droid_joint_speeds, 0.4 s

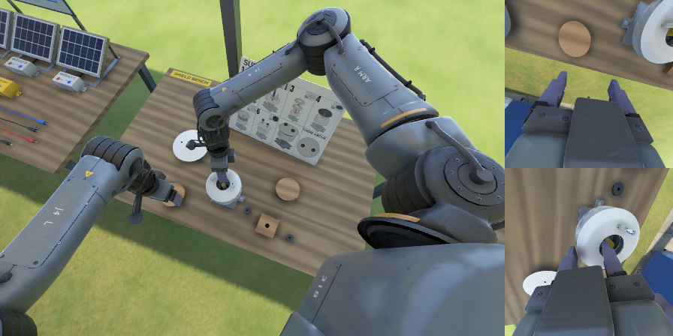R joints 85 44 -112 99 -62 4 -72, 437 -218 126, -12 16 -98, -57 80 20, 48. L joints 92 -3 -113 68 -69 10 93, 515 -34 182, 0 0 -100, -94 -34 0, 80. Torso joints 521. Camera 193 -48 830, 22 -32 -92, -82 -58 0

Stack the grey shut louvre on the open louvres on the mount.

[0.08, 0.04, 0.03, 0.05, -0.08, 0.05, 0.02, 0.38, 0.05, 0.08, 0.04, -0.04, 0.01, 0.05, -0.08, 0.15, 0.000]
